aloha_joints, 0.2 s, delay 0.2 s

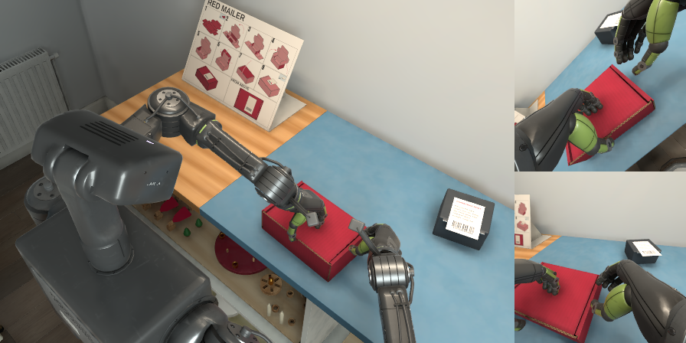R joints 38 57 -41 114 57 -49 62, 510 -171 972, 9 61 -79, 100 -7 6, 31, tips 14 27 123, 21 72 125, 4 74 124, -12 73 121, -28 75 109. L joints 92 13 -100 102 57 -75 86, 469 -46 948, -8 1 -100, -98 16 8, 60, tips 15 -9 124, 21 -84 125, 4 -84 125, -13 -85 121, -27 -87 109. Torso joints 438. Base. Camera -141 -454 1893, 51 47 -72, 68 -74 0
[1.607, 0.233, -1.753, 1.772, 0.999, -1.307, 1.503, 0.63, 0.015, -0.009, 0.124, 0.021, -0.084, 0.125, 0.004, -0.084, 0.125, -0.013, -0.085, 0.121, -0.027, -0.087, 0.109, 0.661, 0.995, -0.721, 1.995, 0.990, -0.853, 1.085, 0.33, 0.014, 0.027, 0.123, 0.021, 0.072, 0.125, 0.004, 0.074, 0.124, -0.012, 0.073, 0.121, -0.028, 0.075, 0.109, 0.438, 0.000, 0.000, 0.000]

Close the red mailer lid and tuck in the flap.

[1.627, 0.254, -1.738, 1.775, 1.035, -1.298, 1.440, 0.64, 0.015, -0.009, 0.124, 0.022, -0.085, 0.125, 0.004, -0.084, 0.125, -0.013, -0.085, 0.121, -0.027, -0.087, 0.109, 0.756, 0.943, -0.760, 1.806, 1.070, -0.694, 0.696, 0.31, 0.015, 0.025, 0.125, 0.021, 0.069, 0.126, 0.004, 0.069, 0.126, -0.012, 0.070, 0.121, -0.027, 0.072, 0.109, 0.438, 0.000, 0.000, 0.000]
